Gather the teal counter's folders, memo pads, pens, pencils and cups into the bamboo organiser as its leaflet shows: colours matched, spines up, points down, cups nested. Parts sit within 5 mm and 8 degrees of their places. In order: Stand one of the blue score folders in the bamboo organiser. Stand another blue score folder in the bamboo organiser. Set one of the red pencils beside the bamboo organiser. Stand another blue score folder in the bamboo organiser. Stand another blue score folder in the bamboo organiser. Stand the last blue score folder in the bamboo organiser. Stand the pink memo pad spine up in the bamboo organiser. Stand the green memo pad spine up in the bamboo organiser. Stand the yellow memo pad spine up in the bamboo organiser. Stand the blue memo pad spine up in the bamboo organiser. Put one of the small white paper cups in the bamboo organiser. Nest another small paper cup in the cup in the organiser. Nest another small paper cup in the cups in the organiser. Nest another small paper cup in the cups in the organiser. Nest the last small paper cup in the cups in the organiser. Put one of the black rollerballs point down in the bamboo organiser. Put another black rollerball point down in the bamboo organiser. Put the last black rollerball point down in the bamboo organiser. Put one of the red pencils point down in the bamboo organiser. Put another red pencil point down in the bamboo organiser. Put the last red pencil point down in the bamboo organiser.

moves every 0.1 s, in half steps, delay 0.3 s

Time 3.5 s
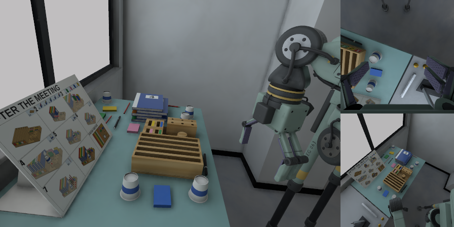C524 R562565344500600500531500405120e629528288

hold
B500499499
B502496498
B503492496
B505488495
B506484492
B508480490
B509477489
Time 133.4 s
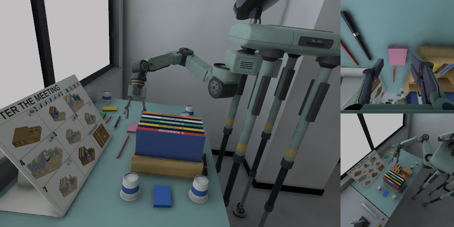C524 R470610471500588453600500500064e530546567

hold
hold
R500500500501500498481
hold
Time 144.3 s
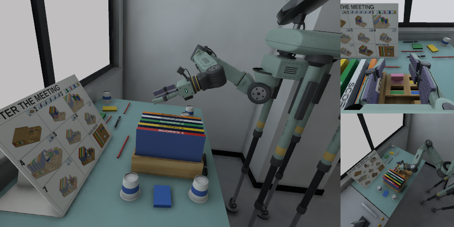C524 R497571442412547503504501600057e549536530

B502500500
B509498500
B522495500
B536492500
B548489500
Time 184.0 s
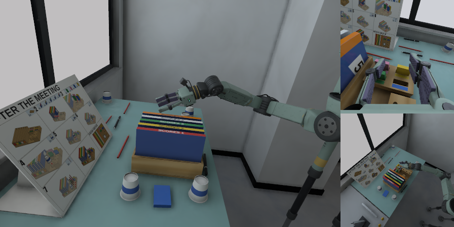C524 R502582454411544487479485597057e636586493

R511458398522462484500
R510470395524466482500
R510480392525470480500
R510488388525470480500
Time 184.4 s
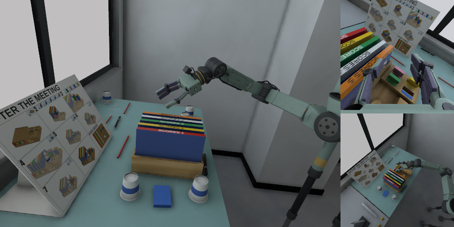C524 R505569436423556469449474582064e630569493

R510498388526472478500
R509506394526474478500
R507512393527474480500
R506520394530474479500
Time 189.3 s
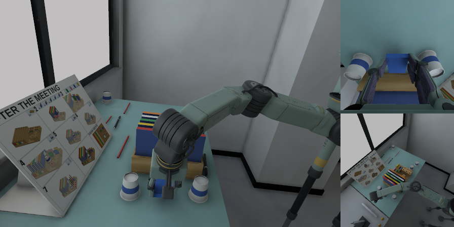C524 R509604357498596528400498500050e573549402

R477398535450508504500
R477400543453508503500
R480408554456508505500
R480414568461510506500
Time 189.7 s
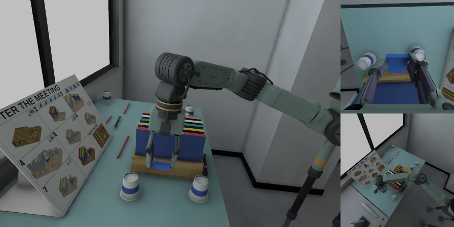C524 R505583362497599490400498509050e576542421

R485426578464512508500
R489438588469514508500
R492452597475516510500
R495462604479518510500
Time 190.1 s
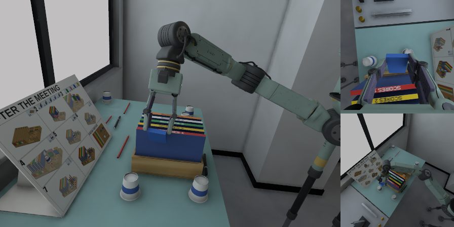C524 R501563374492592461401498516050e580540436

R497474608484520511500
R499484609486522510500
R503496611490526512500
R504506609493530515500
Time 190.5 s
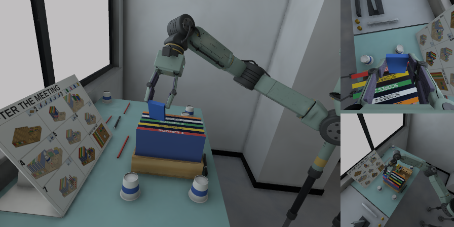C524 R500554395479582447404494529050e588542453

R505518608497534515500
R505528608499538516500
R507538604501540517500
R507548600498542518500
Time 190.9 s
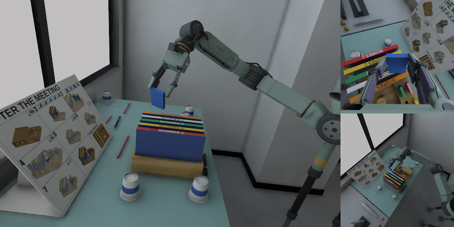C524 R500553418460576448413487548050e600546471

R507560593493544519500
R509568586487546520500
R508576576481546519500e581560540
R510580566476548515500e569568530
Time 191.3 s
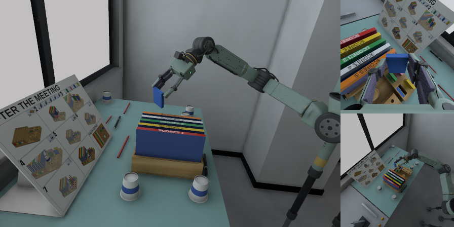C524 R501562440437569463434478572050e618552486

R508576550475548513500
R507572540475548513500
R508562529477546509500
R506550520481542507500
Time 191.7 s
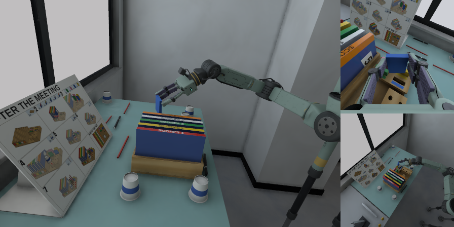C524 R503578456419555479465484592050e635565494

R503534514487534506500
R502520508491522503500
R501510506494512501500
hold
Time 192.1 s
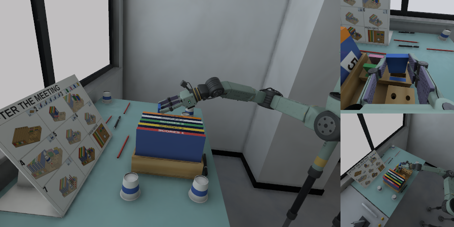C524 R504590461412548498496497600050e641577496

hold
hold
R503506499
R503514499502500501500
R503522499
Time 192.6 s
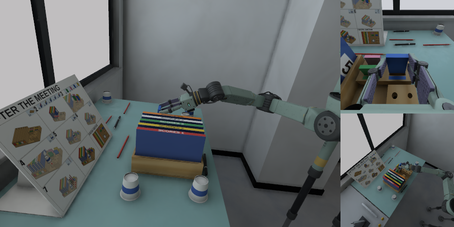C524 R505592462412547503504500600050e640582495

R500524500
R500528500
R500532500
R502528501
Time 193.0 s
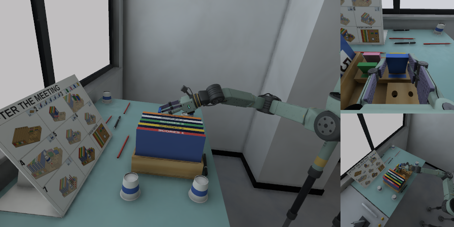C524 R505595462411546504504500600050e641585495

R501520503500500500510
R500512500500500500507
hold
hold
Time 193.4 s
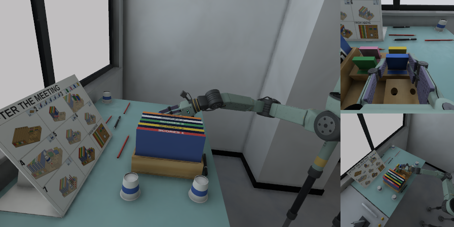C524 R505601462411546504504500600050e641589494

hold
hold
hold
hold
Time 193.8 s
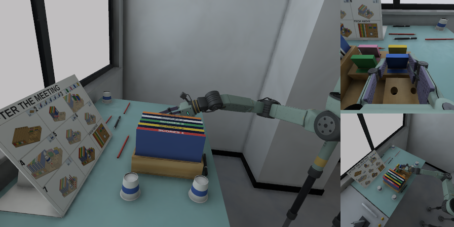C524 R505602462411546504504500600050e642590494

hold
hold
R507484500
R516468501e511472509
R528460511501500491500e516446515
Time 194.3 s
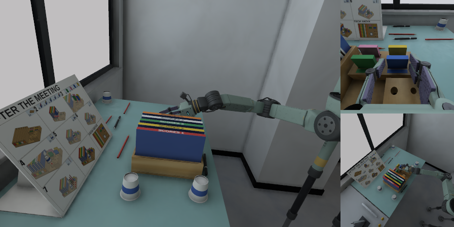C524 R505602462411546504504500600057e642590494

R540462523501500479504
R554470546502500468500
R567482567503502459500
R573490578500502455500
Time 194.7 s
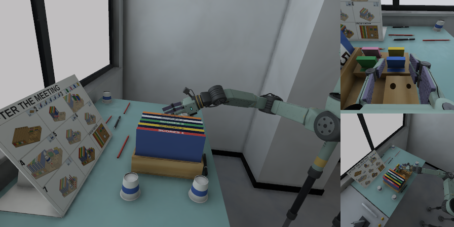C524 R509596463413550504504499600057e644584495

R576496577499500454500
R569506570496500457500
R561512561494500461500
R546516546493500470500
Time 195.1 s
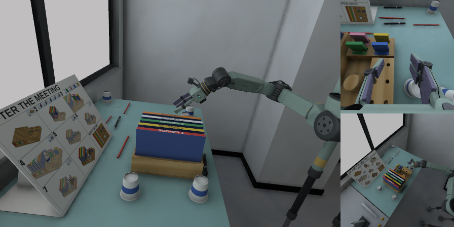C524 R523592477431572506505497600061e650567498

R529514528496500481500
R515510514499500490500
hold
hold
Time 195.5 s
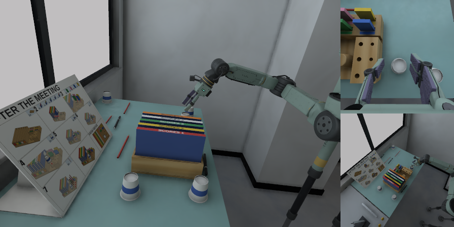C524 R535595488450587502504500600061e653560498

hold
R500514500
R500530500
R500542500498500499500
R498542499
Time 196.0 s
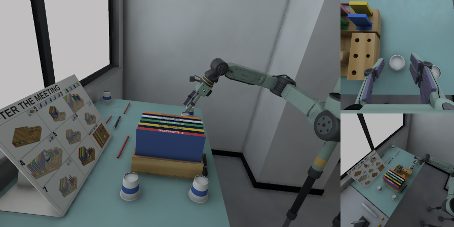C524 R536596490453588502504499600061e653559498

R500538500
R500528500
R500514500
hold
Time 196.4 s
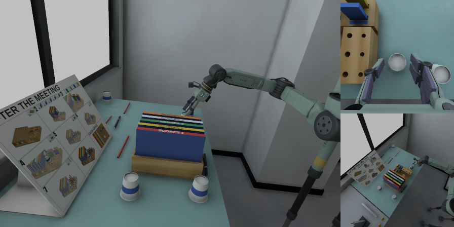C524 R536604489453588502504500600061e654563498

R500500500
R500500500500500500480
hold
hold
hold
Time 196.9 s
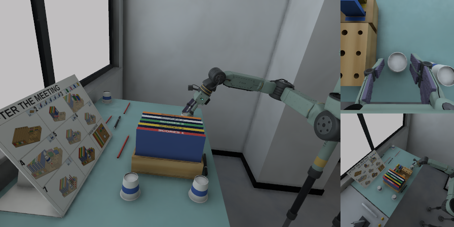C524 R536607489453588502504500600061e654565498

hold
hold
hold
hold
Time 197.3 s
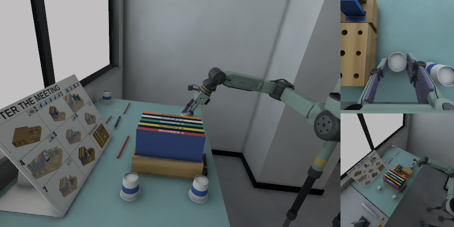C524 R536607489453588502504500600044e654565498

hold
hold
hold
hold
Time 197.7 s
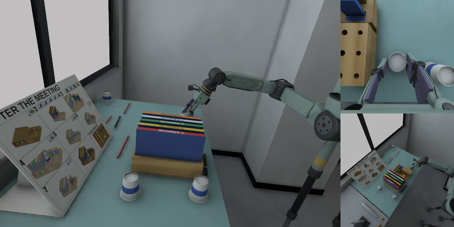C524 R536607489453588502504500600042e654565498

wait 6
R500482500
R499458497502500501500
R499430487503502502500
R496416473
R492416450
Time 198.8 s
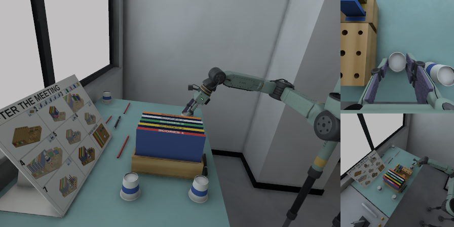C524 R536606489453588502504500600042e654564498

R489426429502500501500
R485454405
R485482390498500499500
R487500387497498498500
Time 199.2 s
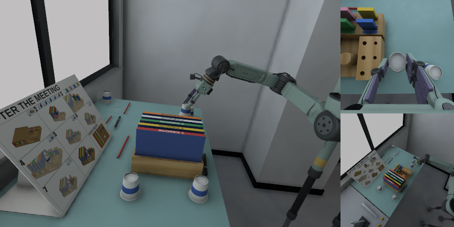C524 R535590484452588504505499600042e651555497

R487506387
R488520397498498499500
R488532411
R492534438
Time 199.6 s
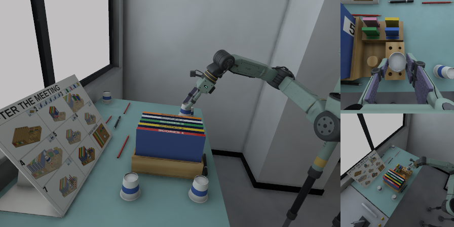C524 R532584462452588503505499600042e643548494

R494524461
R497514482
hold
R500500500
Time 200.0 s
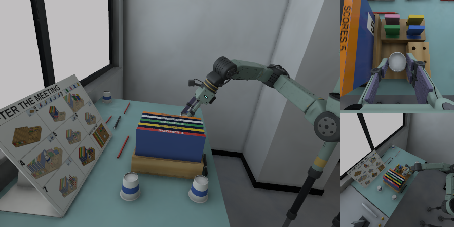C524 R530589444453588503504499600042e634546491

hold
R500500500
R500508500
R501518498
R500526500
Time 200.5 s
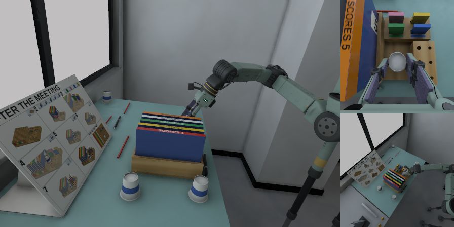C524 R530591441453588502504500600042e633547491

R502532501e500520504
R502538501e498528506
R501540498e498526506
R500536500e499514502
